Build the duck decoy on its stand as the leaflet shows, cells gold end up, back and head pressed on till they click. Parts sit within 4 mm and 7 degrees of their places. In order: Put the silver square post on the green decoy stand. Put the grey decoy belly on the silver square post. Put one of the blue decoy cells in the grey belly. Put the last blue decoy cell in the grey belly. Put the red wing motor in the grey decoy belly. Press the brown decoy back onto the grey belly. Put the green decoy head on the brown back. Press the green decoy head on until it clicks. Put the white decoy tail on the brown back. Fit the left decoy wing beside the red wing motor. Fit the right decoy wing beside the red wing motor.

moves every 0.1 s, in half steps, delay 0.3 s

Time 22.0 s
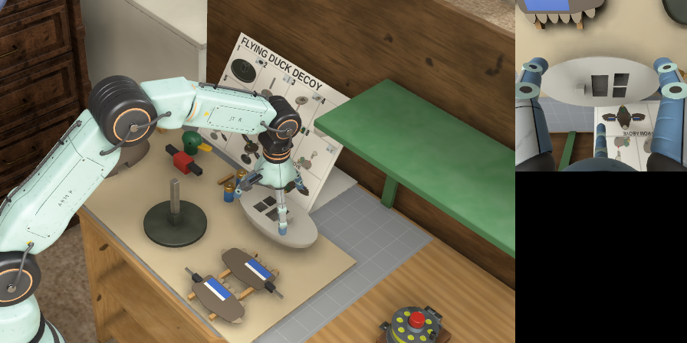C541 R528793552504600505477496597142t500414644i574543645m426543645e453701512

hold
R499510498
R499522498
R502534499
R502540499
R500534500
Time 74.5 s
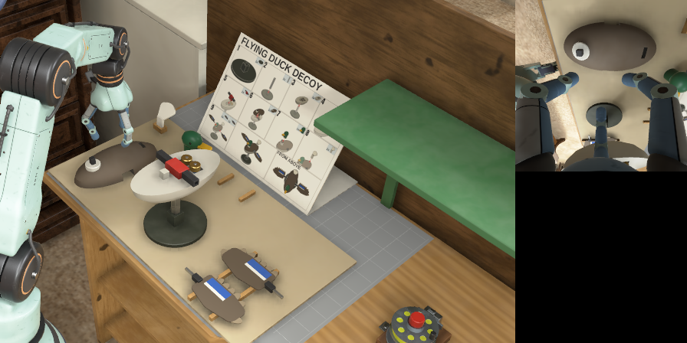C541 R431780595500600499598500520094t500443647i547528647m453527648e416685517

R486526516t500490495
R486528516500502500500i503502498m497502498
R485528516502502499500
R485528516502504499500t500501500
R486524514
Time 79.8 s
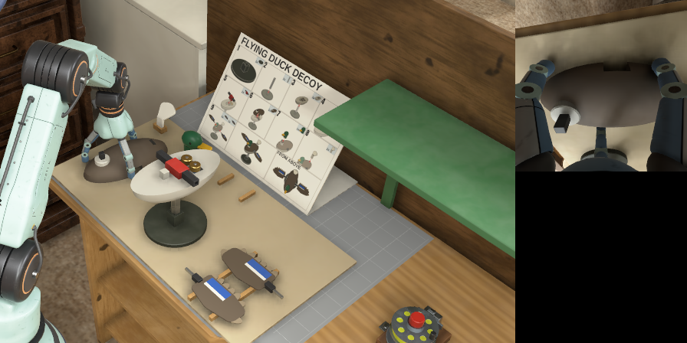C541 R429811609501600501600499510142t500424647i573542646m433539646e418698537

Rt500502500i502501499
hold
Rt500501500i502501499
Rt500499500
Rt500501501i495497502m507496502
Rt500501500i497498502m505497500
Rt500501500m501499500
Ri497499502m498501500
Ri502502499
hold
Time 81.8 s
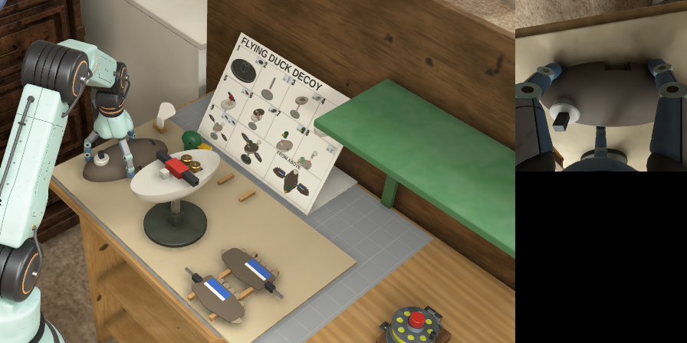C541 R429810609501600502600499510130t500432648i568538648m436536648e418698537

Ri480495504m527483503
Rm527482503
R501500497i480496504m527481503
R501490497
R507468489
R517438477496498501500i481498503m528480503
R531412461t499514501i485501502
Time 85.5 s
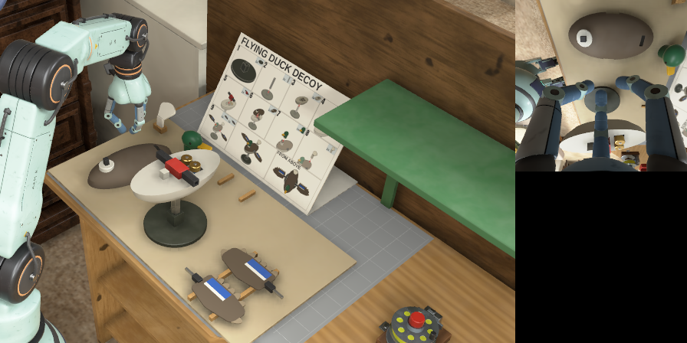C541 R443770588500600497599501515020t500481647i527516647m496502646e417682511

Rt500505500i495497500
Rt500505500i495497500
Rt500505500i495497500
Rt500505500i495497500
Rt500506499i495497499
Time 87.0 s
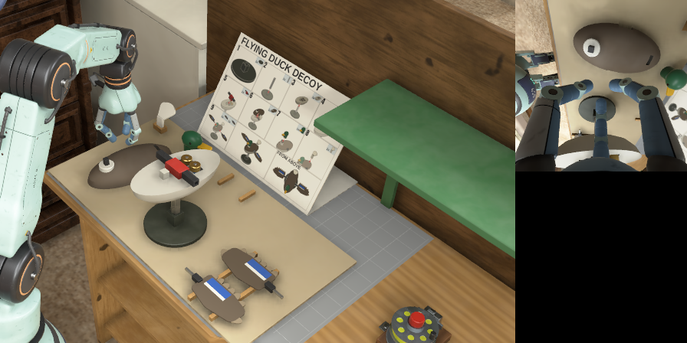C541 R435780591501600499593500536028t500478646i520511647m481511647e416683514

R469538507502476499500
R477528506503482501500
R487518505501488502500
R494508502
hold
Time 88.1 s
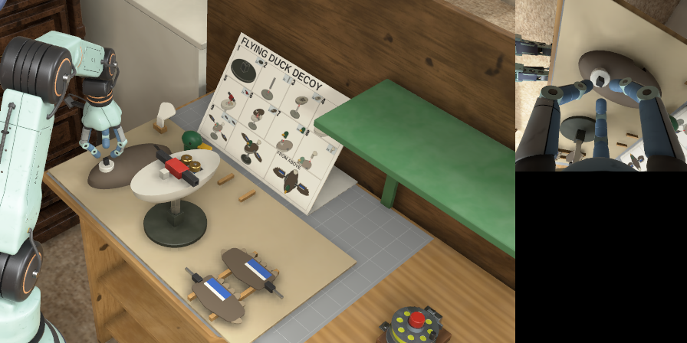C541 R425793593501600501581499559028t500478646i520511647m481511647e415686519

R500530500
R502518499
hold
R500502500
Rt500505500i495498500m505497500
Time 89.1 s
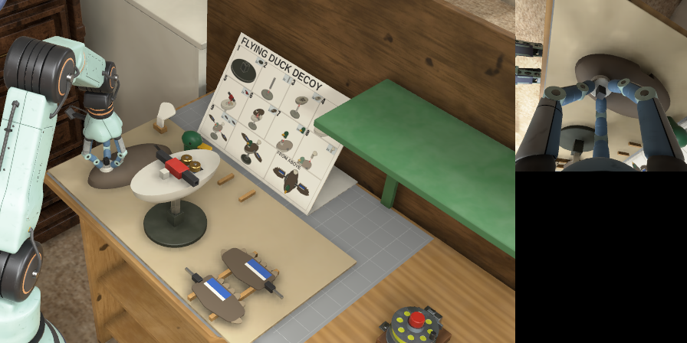C541 R426800594501600501581499559022t500482647i517510648m483510648e416687523

Rt500529481i464479469m536479469
Rt500532478i460477464m540477463
Rt500531479
Rt500523484i467483471m532484472
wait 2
R500492500
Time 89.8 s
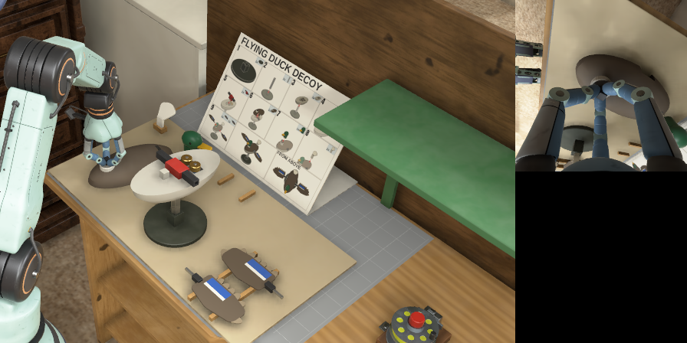C541 R426801594501600501581499559006t500490643i511505643m490504643e416688523

R500486500
R500480500
R500474500
R500476500
R499482498
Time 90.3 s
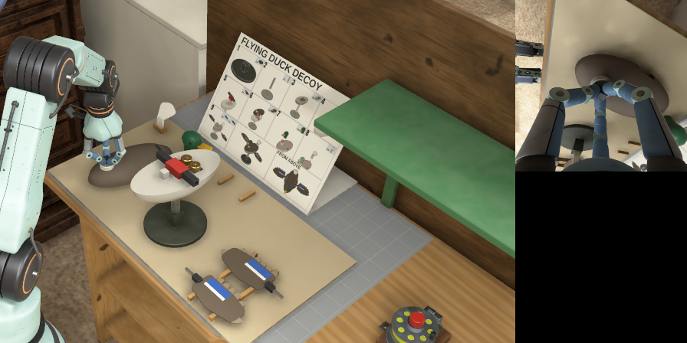C541 R426799593501600501581498559006t500491642i511505643m490504644e416687521

hold
Rt500521486i466484471m533484472
hold
hold
R501506502
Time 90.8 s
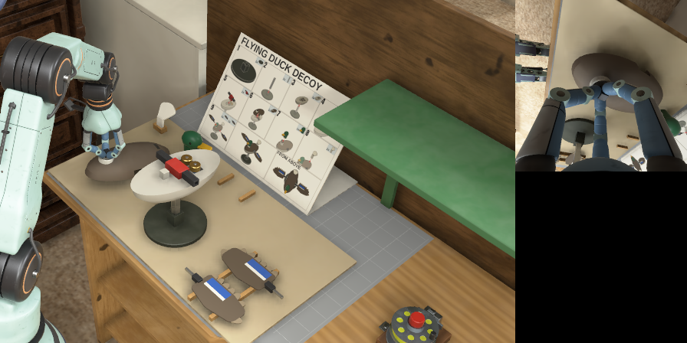C541 R426794593501600501581499559005t500492642i511505644m490504644e415686520

R501512502
R500520500
R499524498i465484470m534485471
R500522500
R501516502t500516490i472487479m527488480
Rt500506497i489495495m510496495
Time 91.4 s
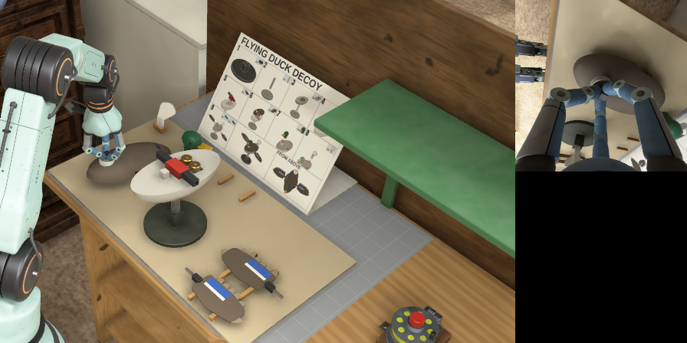C541 R426798593501600501581499559005t500492642i511505644m490504644e416687522

Rt500499500i501500500m499500500
R500500500t500497500i502502500m498501500
Rt500496499i504502499m496502499
Rt500480502i516510501m483511501
Rt500468503i527518501m471519501
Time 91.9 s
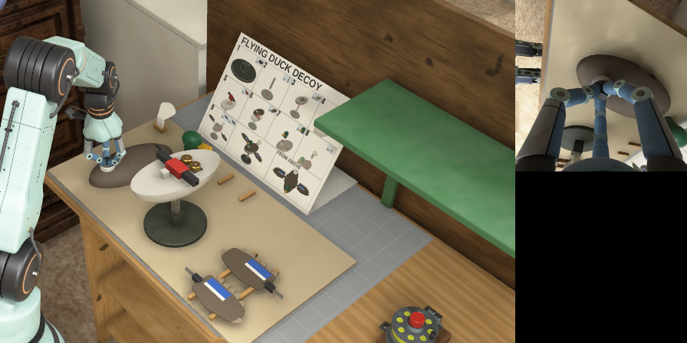C541 R426800594501600501581498559009t500489643i513505645m488505645e416688523

Rt500461503i533521502m466521502
Rt500460501i534521501m466520501
Rt500461500i533520500m467519500
Rt500470497i528516496m472516496
Rt500482497
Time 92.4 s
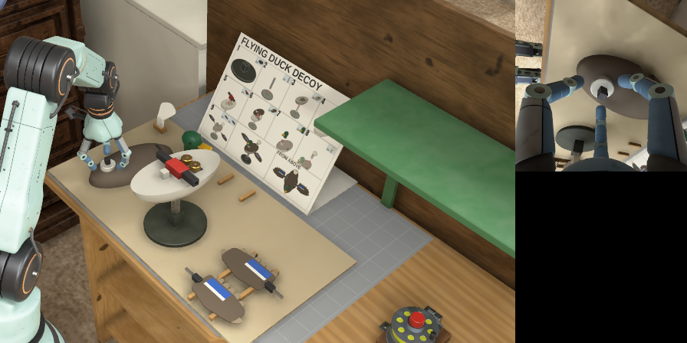C541 R426801594501600501581499559082t500451647i543524647m457524647e416688523

Rt500490497m492505497
Rt500495498
hold
Rt500501500
Rt500501500
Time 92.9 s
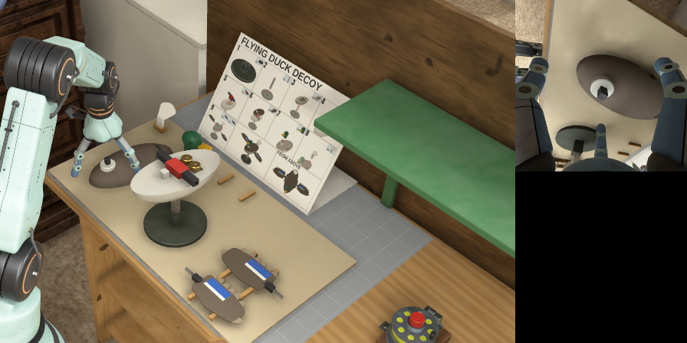C541 R426801594501600501581499559142t500412644i575543644m424544644e416688523

hold
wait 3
R500496500
R500490500
R500484500
R499478498
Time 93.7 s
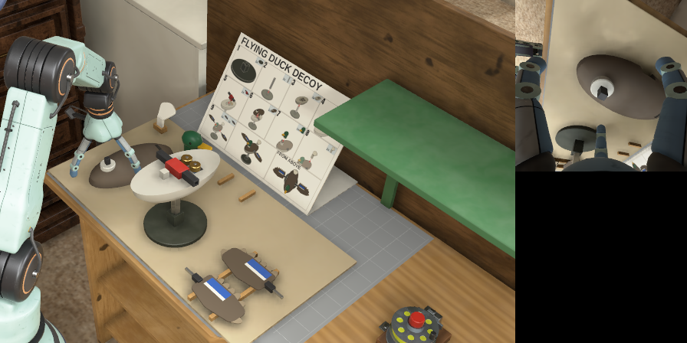C541 R426800594501600501581499559142t500412643i576543643m424544643e416687523

R500474500500502500500
R501476502
R503486503500508500500
R505494509500514500500
R507500512500518500500
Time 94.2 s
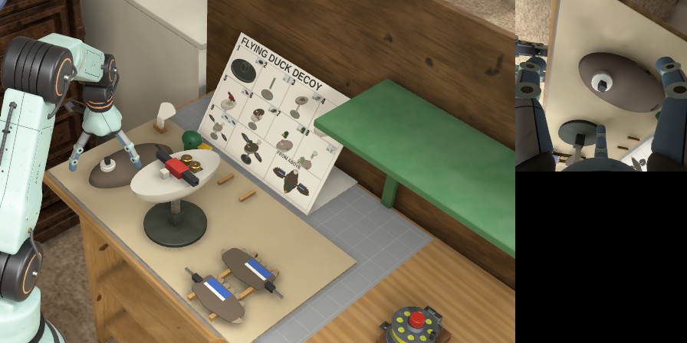C541 R426794594501600501581498559142t500412643i576543643m424544644e415686520

R509504512500520500500
R509506512501522502500
R509504514501522502500
R509504514500522500500
R507506512502522499500
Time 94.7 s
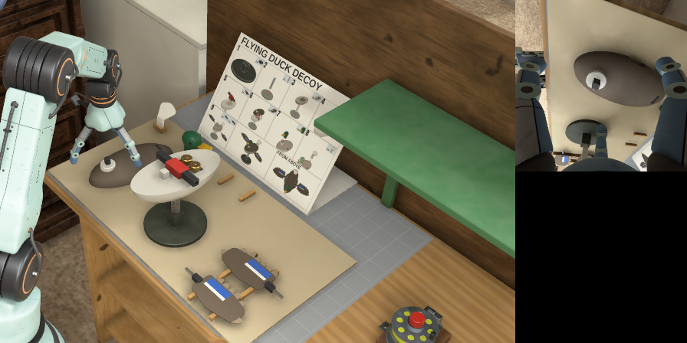C541 R428794596500600501590499544142t500412643i576543643m424544644e416687522

R507506512502522499500
R509504512500520500500
R508504510500516500500
R505504507500512500500
R501502504
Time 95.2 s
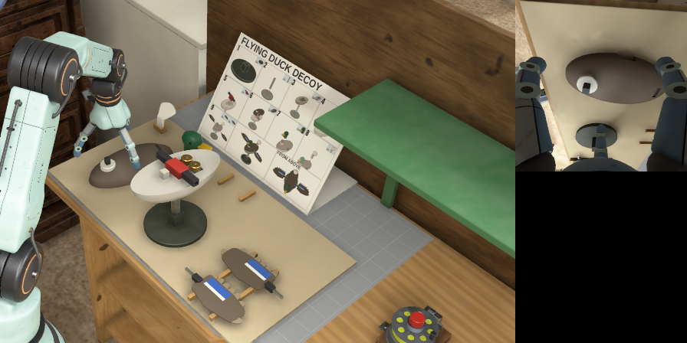C541 R430796600500600502597499524142t500412643i576543643m424544644e417689525

hold
hold
R501510502
R501522504500498500500
R501538504
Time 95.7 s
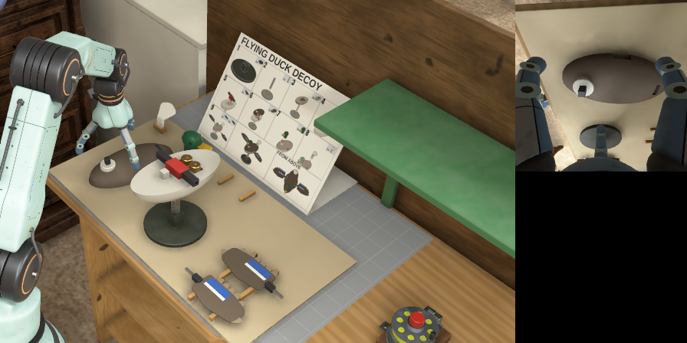C541 R430796601500600502598499519142t500412643i576543643m424544644e417690526

R501550502
R499552503
R498546501
R500532500
R502520499
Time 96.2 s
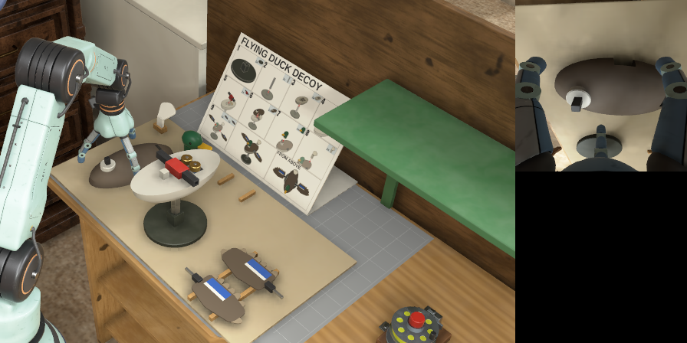C541 R431807602500600501598499520142t500412643i576543643m424544644e418694531

R500508500
hold
hold
Rt500505503i497498502m506497503
hold
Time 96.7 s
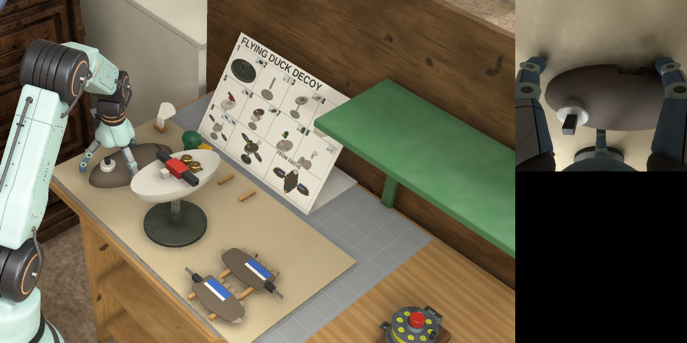C541 R431812602501600501598499520142t500412643i576543643m424544644e419696534

Rt500505502
Rt500504501i497499502m504498501
Ri497499502m503498501
Ri497499501m505497500
Rt500503500i496498500m505497500
Rt500506500i495497500m505497500
Ri496497500m505497500
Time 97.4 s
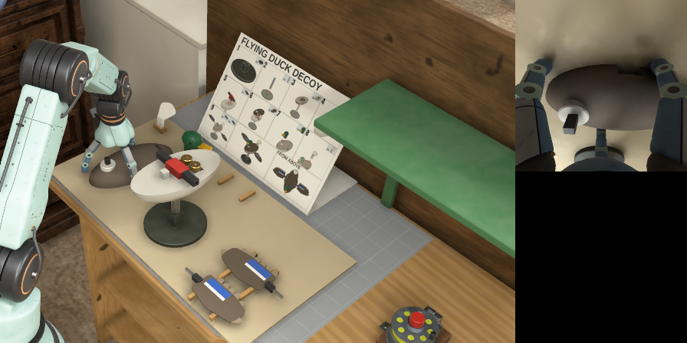C541 R431812602500600501598499520142t500419646i569540647m433539646e419695533

Rt500505500i500500501m501499500
Rt500504501m500500501
Rt500504501
Rt500504501i499500500
Rt500504500i500501500
hold
Rt500503500
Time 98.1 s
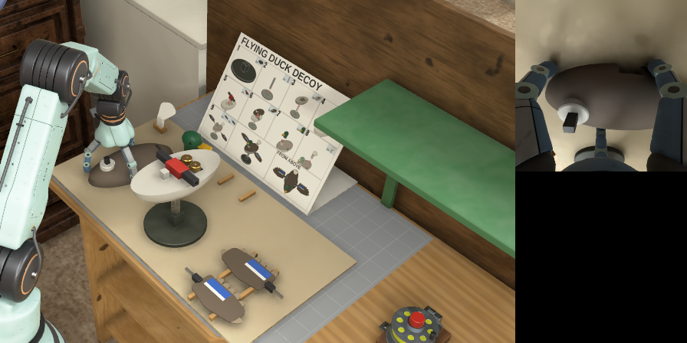C541 R430811602500600501598499520137t500426646i569539647m434538647e419695533

Rt500501501i495497501m505498501
Rt500507503i488493504m512494503
Rt500512503i482489505m519490504
R500504500500498500500t500513502i482490504m518490503
Rm518491503
Ri483494503
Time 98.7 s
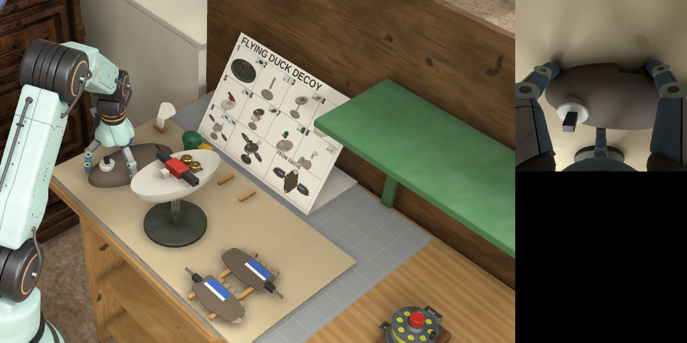C541 R430811602500600501598500520131t500429648i566537648m436536647e419695533

Rm519491503
Rm519492503
Rm518492503
R502504499
R502500499
R500494500i483496503m520492503
R500486500
R500476500
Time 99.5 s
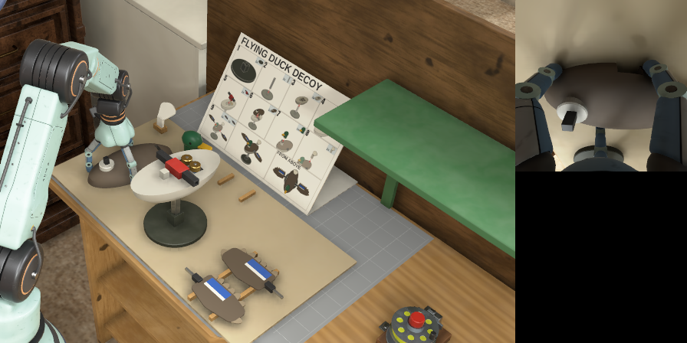C541 R431811602500600502598500520128t500431648i565535648m436536647e419695533

R500476500t500507501i485498502m518490503
R500480500
R500486500t500507501i487501502m517488503
R500494500
hold
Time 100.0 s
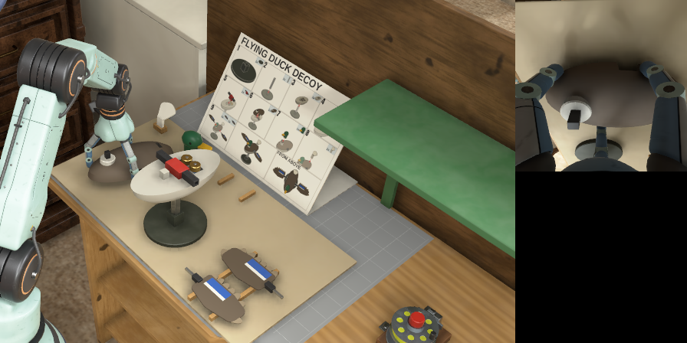C541 R431806602500600501598500521124t500432648i561533649m436537647e418693531

hold
R500502500
R500506500t499508501i489501501m519489503
R500512500
R500516500
R500518500
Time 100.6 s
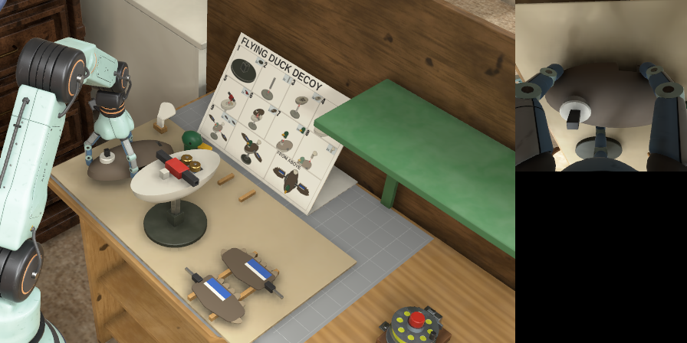C541 R430806602500600501598500521124t500432648i560534650m435536647e418693531

R500518500t499507501i489502501m518488503
R500514500
R500512500t499505501i492500502m515491503
Rt500502500i497500501m505497501
Rt500499500i501500500m500501500
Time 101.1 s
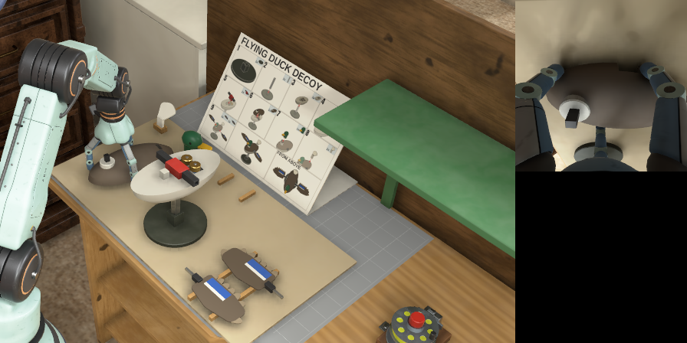C541 R431810602501600502598499521125t500433648i561535649m435536647e419695533

Rt500497500i502501500m498502500
Rt500495501i503503501m496503501
Rt500486499i510507497m493505499
Rt500487498i509507496m496503499
Rt500489497i504503498m499501500
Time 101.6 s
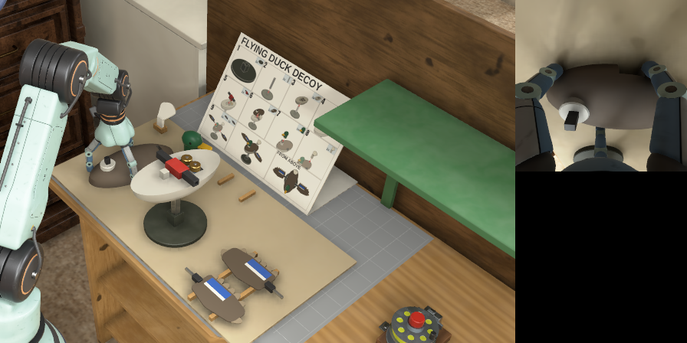C541 R431811602500600502598499521131t500430648i564535649m432538647e419695533

Rt500496498m501500500
Rt500500499
Rt500502500
hold
hold
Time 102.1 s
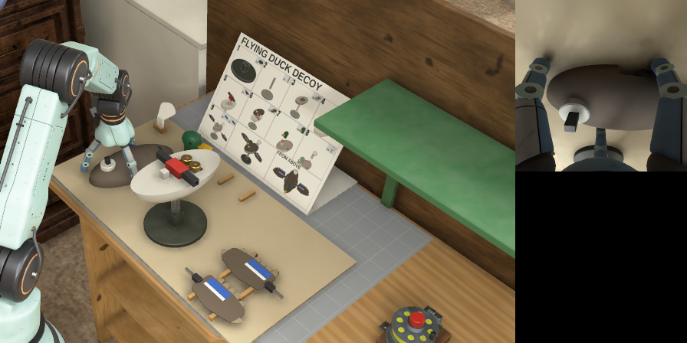C541 R431811602500600501598500521142t500416646i572541646m428541646e419695533

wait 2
R500494500
R500488500
R499482498500498500500
R499482496500492500500
R497486492500484500500
R498492490500478500500
R498494488500474500500
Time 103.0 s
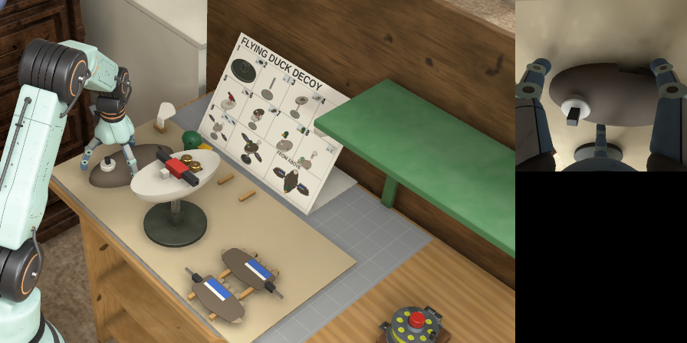C541 R430808602500600502598499522142t500417646i572541646m428541646e419694531

R496496489500472500500
R496498489500472500500
R496498489498474501500
R497496491500478500500
R497498492500484500500
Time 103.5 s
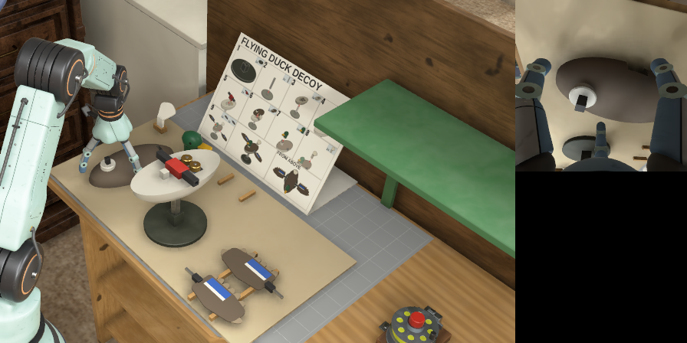C541 R429806599500600502590499544142t500417646i572541646m428541646e418692529

hold
R500500500
hold
hold
R501508497
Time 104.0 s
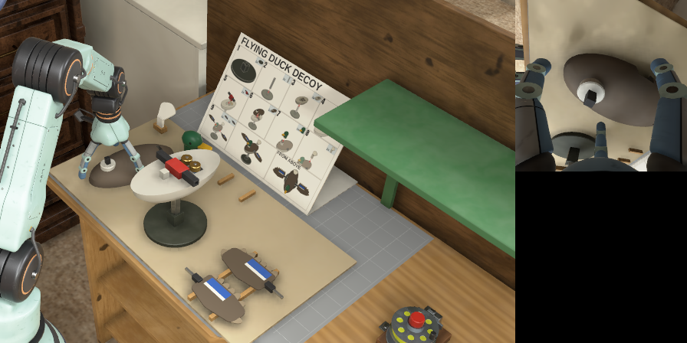C541 R429806597500600501583499556142t500417646i572541646m428541646e418691527

R501514497
R501522497
R502526499499502498500
R502520499
R500512500500500500500
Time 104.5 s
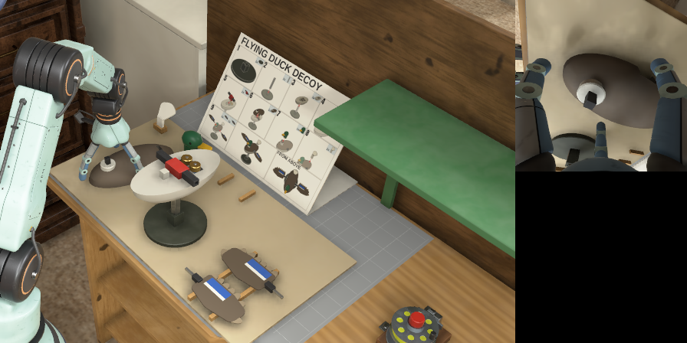C541 R429808597500600501583499556142t500417646i572541646m428541646e418692529

hold
hold
Rt500506501i495497500m504498500
Rt500507501
Ri496498500m505497500
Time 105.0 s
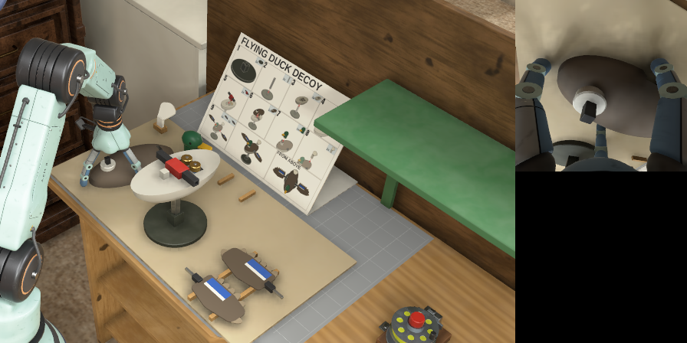C541 R429812596500600501583499556142t500417646i571541646m428541646e418693530

Rt500504500i496498500m505497500
Ri495497500m505497500
Rt500504500m505497500
Ri496498500m505497500
Rt500504500i496497500m505497500
Rt500504500i499500500m501500500
Rt500502501i496498501m504498501
Rt500507502i489494502m512494502
Rt500512503i481489503m520489503
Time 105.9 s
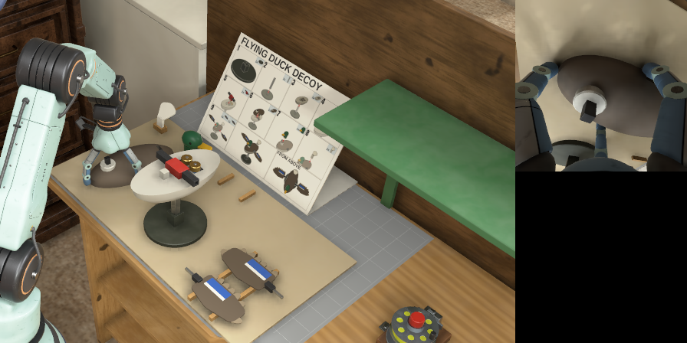C541 R429812596500600501583499556127t500428646i562536646m438535646e418693530

R500502500t500514502i479488502m522488502
Rt500514502i479490502
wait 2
R500498500
R500494500
R500484500
R500476500
R500476500t500509501i480493501m521492501
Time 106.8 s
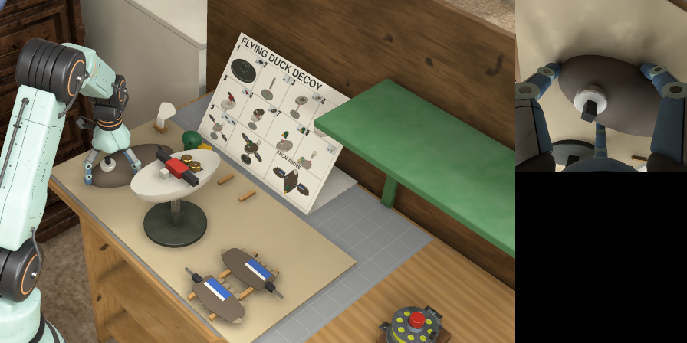C541 R429811596500600501583499556121t500430648i560533647m441533647e418693530

R500480500m517496500
R500490500t500503499i490496499m509497499
Rt500498498i498500499m501501499
Rt500505498i494497498m505497498
Rt500508499i491495499m509496499
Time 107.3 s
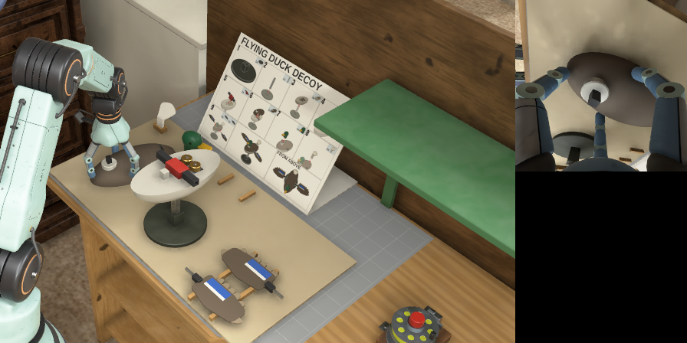C541 R429805596501600501583499556093t500441649i547527648m455525648e418691527

R500502500t500511499i489494498m511494498
R500500500t500510499i487493498m513494498
Rt500510499i484493498m516493498
Rt500508499i485494498m515494498
Rt500501500i491498500m509498500
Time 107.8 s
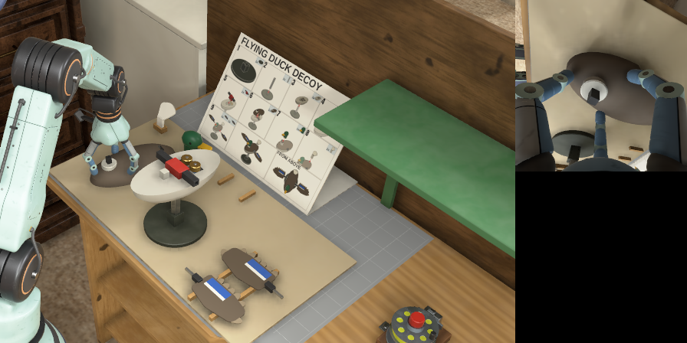C541 R429805596501600501583499556080t500451647i543523646m458522646e418690527

hold
Rm508499499
Rt500494502i497501501m503502501
R500504500t500479503i512510503m487511503
R499502498t500469501i526518501m472519501
R497502499t500471499i528518499m470519499
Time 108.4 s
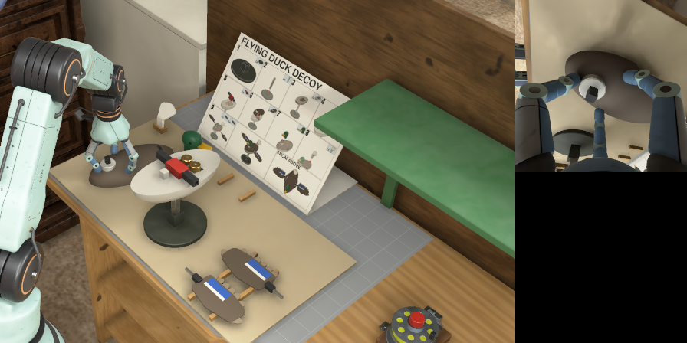C541 R429804596501600501583499556073t500456647i541521647m461519646e418690527

R497498499t500482497
R496498499t500492498
R495500498500502500500
R495500498
R495500498
